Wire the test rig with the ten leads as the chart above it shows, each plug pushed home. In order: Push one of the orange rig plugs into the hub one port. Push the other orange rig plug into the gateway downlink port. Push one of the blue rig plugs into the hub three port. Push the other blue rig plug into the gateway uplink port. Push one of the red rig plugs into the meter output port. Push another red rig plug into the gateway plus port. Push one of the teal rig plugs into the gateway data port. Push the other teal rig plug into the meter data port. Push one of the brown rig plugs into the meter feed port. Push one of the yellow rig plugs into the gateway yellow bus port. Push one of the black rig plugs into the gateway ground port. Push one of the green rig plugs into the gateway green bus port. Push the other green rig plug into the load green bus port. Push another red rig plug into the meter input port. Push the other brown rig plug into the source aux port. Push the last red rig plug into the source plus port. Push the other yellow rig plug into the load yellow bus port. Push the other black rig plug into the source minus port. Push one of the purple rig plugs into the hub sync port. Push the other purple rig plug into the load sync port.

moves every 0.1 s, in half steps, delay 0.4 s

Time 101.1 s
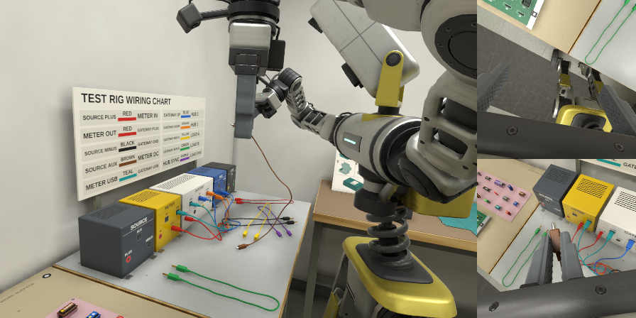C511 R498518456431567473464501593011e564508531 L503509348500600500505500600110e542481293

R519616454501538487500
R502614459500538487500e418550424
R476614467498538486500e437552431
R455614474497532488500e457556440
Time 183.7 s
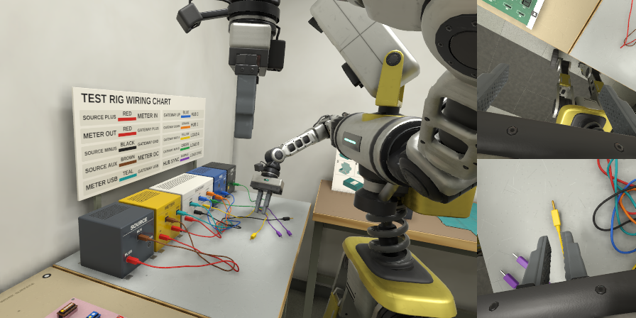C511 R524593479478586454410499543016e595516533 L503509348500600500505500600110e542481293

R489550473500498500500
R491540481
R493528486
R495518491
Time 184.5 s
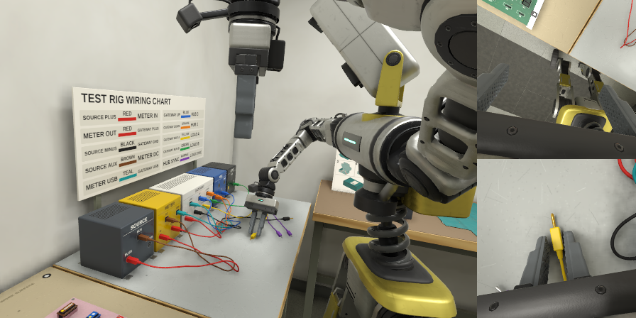C511 R520610469479587454409500542019e576521534 L503509348500600500505500600110e542481293

hold
hold
hold
R500496500
R500476500
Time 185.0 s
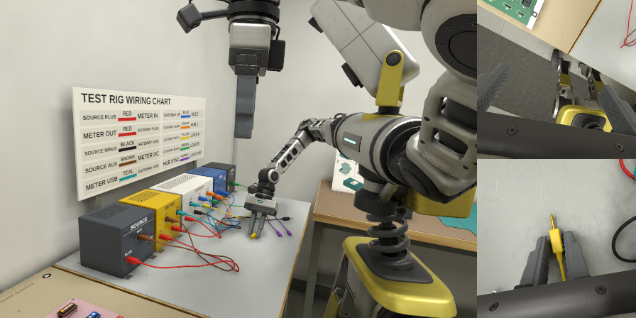C511 R520610469479587454409500542011e575521534 L503509348500600500505500600110e542481293

R500452500
R500426500
R500412504500502500500
R502418525501506498500
R502434552500514500500e576494494
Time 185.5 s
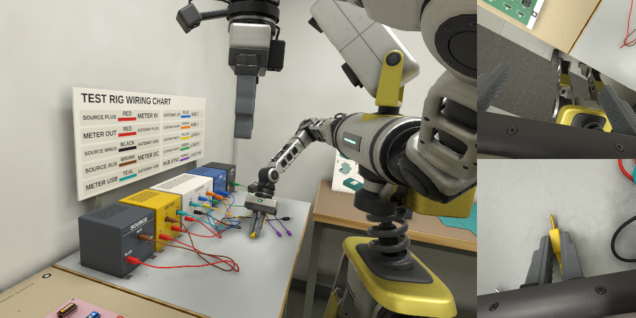C511 R520608469479587454409500542011e576521534 L503509348500600500505500600110e542481293

R502462580500532500500e589502489 Le497504501
R502490600498550499500
R502502609498560499500
R505504613500560500500
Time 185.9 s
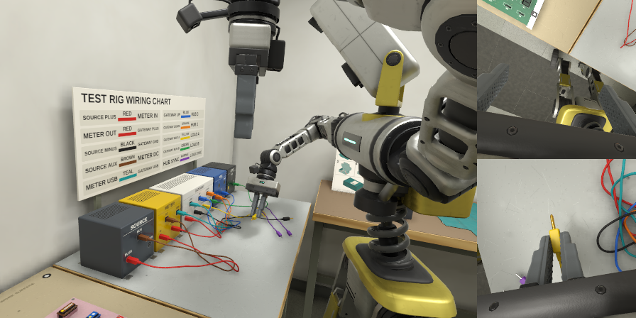C511 R520591472478587456410500544011e587517534 L503509348500600500505500600110e542481293

R506502611502560501500e558500476
R505502613502560501500e547504480
R505502613500560500500e534500485
R505504613501560498500e520500490
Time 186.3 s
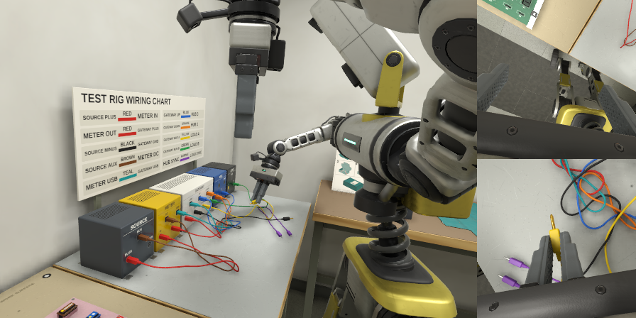C511 R520587492465587464429501571011e605517531 L503509348500600500505500600110e541481293

R505502613503560499500e514500493
R507502612502560501500e506498496
R509502612500560500500
R506504611500556500500e487506505
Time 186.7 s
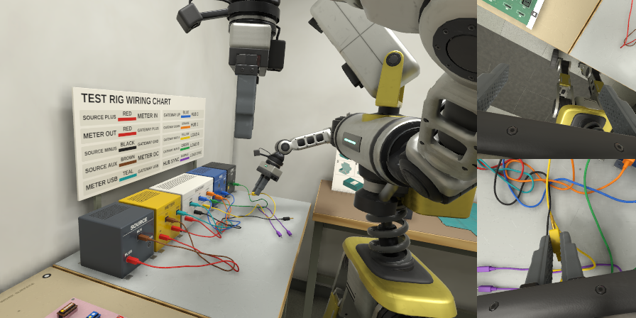C511 R521587516453587483468501595011e616517527 L503509348500600500505500600110e541481293

R490512606500540500500
R473522596500524500500
R449534576
R431540554503502499500
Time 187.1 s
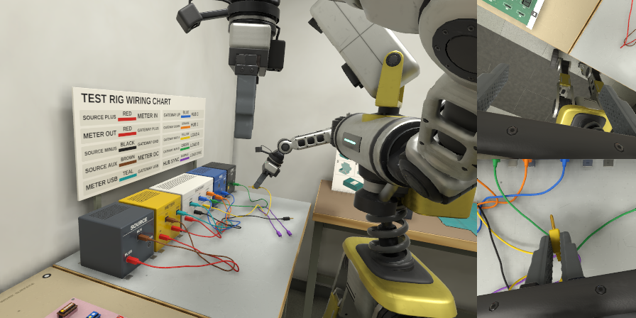C511 R523588541451587506513500599011e617516526 L503509348500600500505500600110e541481293

R428540535
R437534521
R454526514
R470518508
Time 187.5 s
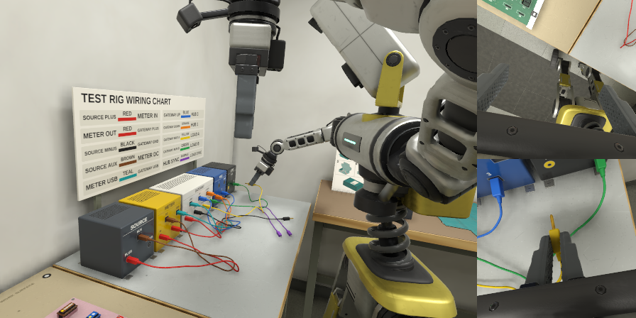C511 R517592561453587516533501594011e606518531 L503509348500600500505500600110e541481293

R485508504
hold
R500500500
hold
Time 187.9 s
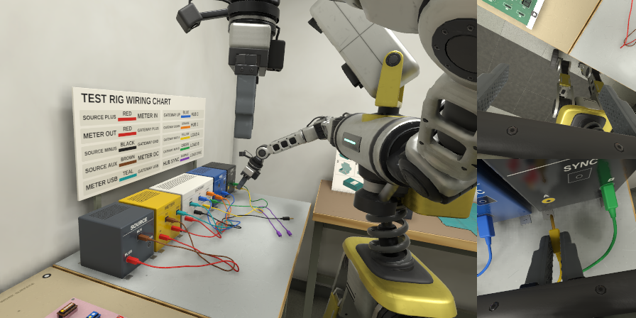C511 R504600567453587516533500594011e589518534 L503509348500600500505500600110e541481293

hold
R497500501
R493500501498500499500
R485500504
R480500506
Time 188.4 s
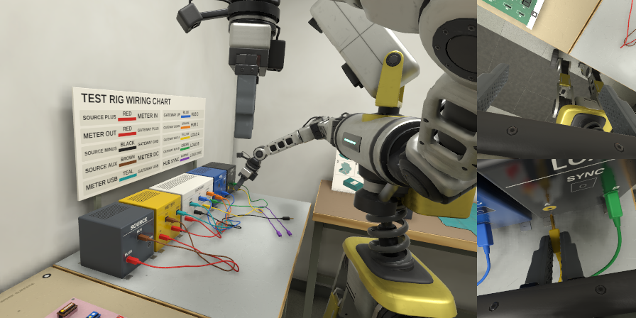C511 R502601568453587517533500594011e586518534 L503509348500600500505500600110e541481293

R476500509
R472500509
R466500511
R466500511
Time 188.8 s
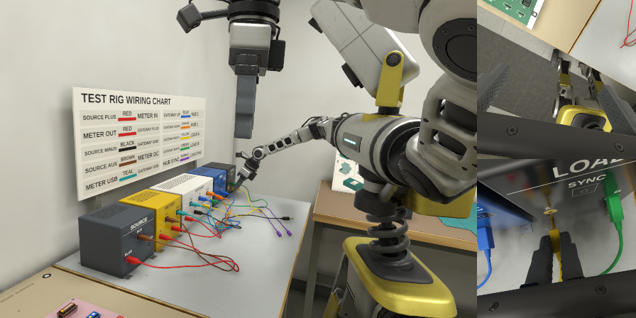C511 R500601568454587516533501594011e584518534 L503509348500600500505500600110e541481293

R471500511
R477498507
R489498504
R500498500
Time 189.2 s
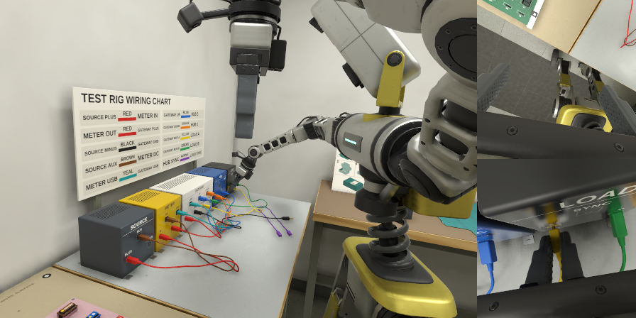C511 R496601570455588515533500594011e577519534 L504509348500600500506500600110e541481293

R501498498
hold
hold
hold
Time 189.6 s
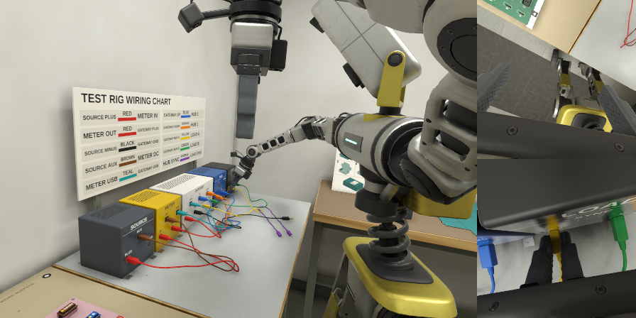C511 R496601570456588515533500594011e577519534 L504509348500600500505500600110e541481293

R498498499501498503510
R501498498499498502505
R503500499500500500500
hold
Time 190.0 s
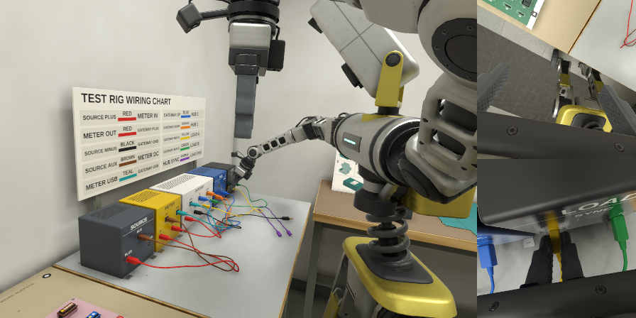C511 R496601570454588516533500594011e578519534 L503509348500600500505500600110e541481293

R504488500
R510466498
R516442494
R520422490
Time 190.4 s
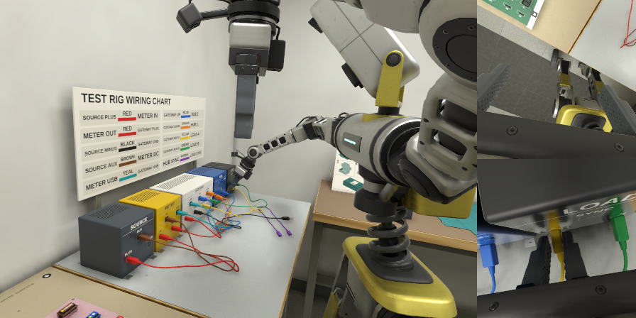C511 R496601570454587516533500594016e579518534 L503509348500600500505500600110e541481293

R526428477500490500500
R533452458500474500500e562510491
R533476449500456500500e551518491
R527492451498444499500e534512494
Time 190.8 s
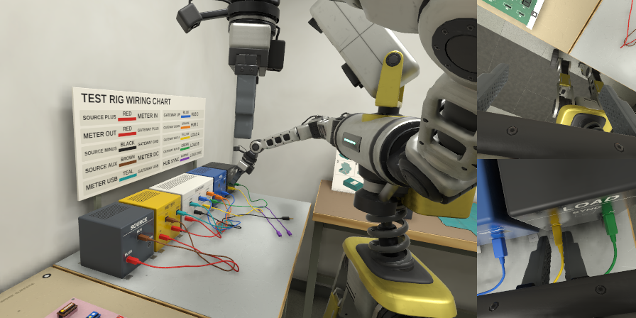C511 R499589569454587516533500594016e588518534 L503509348500600500505500600110e541481293

R522502453498436499500
R523506456500434500500
R523500456499434502500
R525502456500434500500
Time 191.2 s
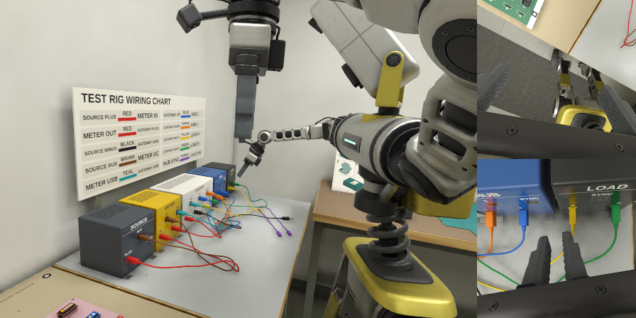C511 R505582560451587505510500600016e597520533 L504509348500600500506500600110e541481293

R526502455500434500500
R527502455500434500500
R528502458500432500500
R528504458500432500500
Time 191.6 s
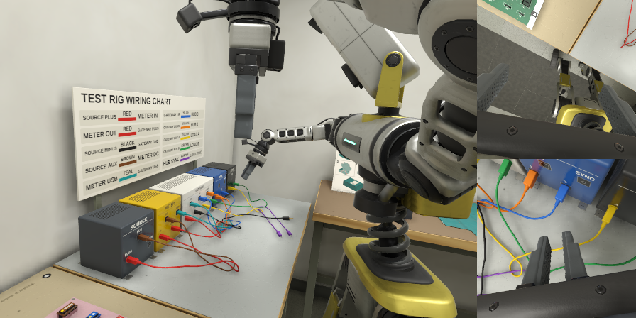C511 R510582550455587481462501592016e600520532 L503509348500600500505500600110e541481293

R528504458500434500500
R530502459500434500500
R529500461500434500500
R529502463500436500500
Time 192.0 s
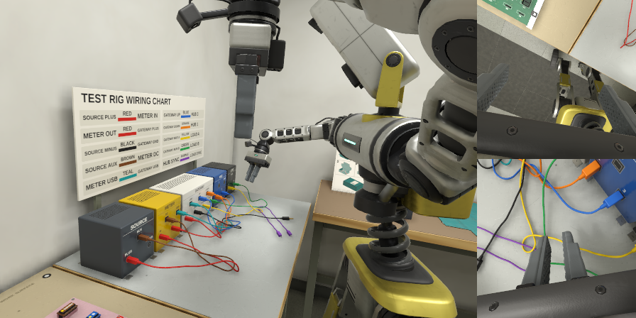C511 R517583540472587459418500557016e596520533 L503509348500600500505500600110e541481293

R530502463500436500500
R532502464500434500500
R530502463498434499500
R529502465498434499500
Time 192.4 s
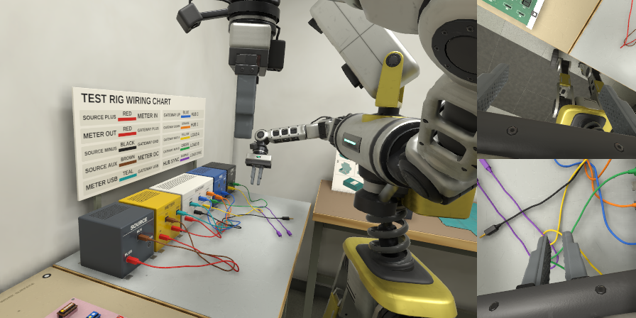C511 R523583532492587451401500517016e593519534 L503509348500600500505500600110e541481293

R529502467500434500500
R530502468500436500500
R530504468500436500500
R530506470500436500500
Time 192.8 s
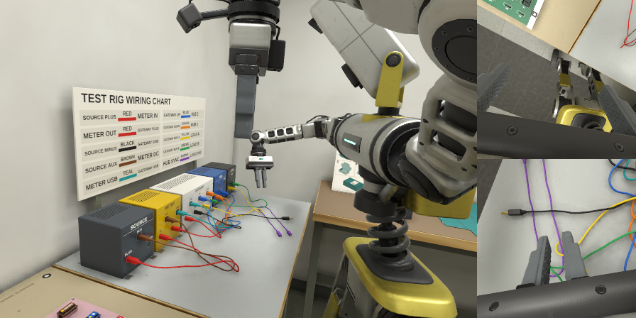C511 R529584524516586453405500468016e589518534 L503509348500600500505500600110e541481293

R528508473500434500500
R527512475498434499500
R524518476498438499500
R522522482500440500500
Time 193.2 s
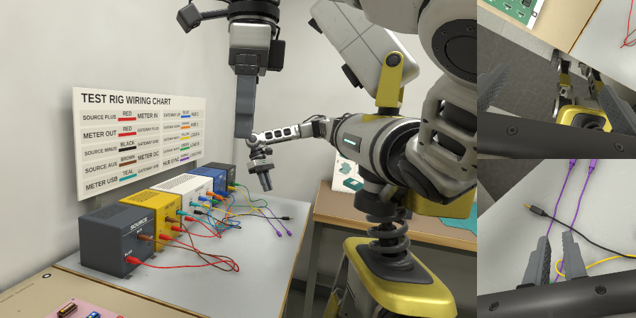C511 R536584517537587466432500427016e586518534 L503509348500600500505500600110e541481293

R517524488500446500500
R514524493500454500500e482498500
R508520497500466500500e485496500
R504514500500476500500e489498499
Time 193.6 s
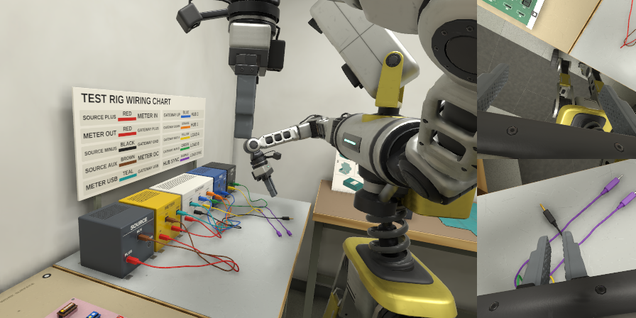C511 R542588512549586487474500403016e582518534 L503509348500600500505500600110e541481293

R504508502500486500500e496500500
Re496498500
R500500500500500500500
hold
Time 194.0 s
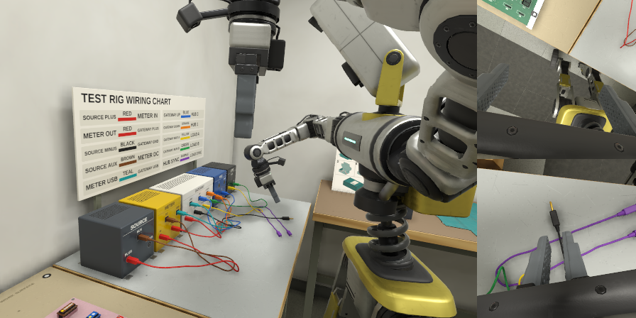C511 R544592511550586503506500400016e579517534 L503509348500600500505500600110e541481293

hold
R511520501500502500503
R522542501
R530554503
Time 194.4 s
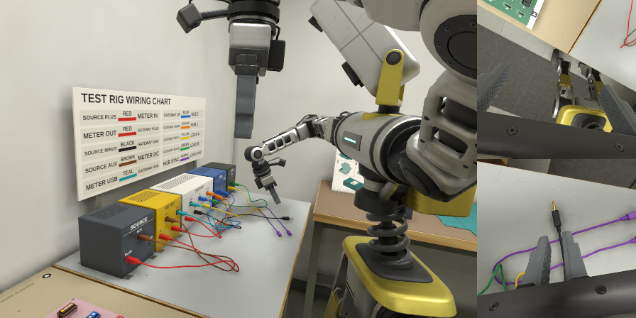C511 R544593511550586505510500401016e578517534 L503509348500600500505500600110e541481293

R531556504
R530550503499502502500
R523540502
R516528503
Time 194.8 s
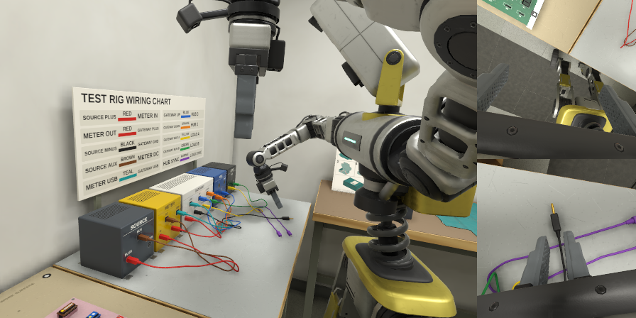C511 R548599511551586505509500400019e578518534 L503509348500600500505500600110e541481293

R509518500
R504508500
R502502501
hold
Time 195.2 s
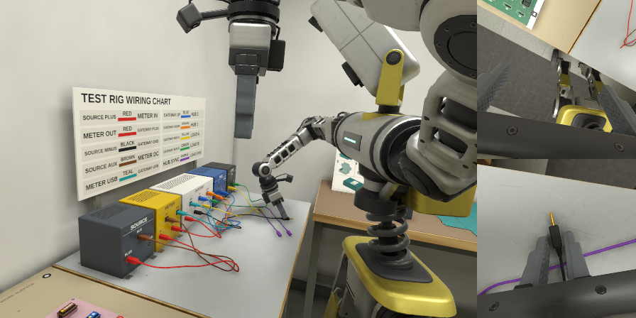C511 R554609512550586504508500400019e579519534 L503509348500600500505500600110e541481293

hold
R500500500500500500481
hold
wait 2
R500488500
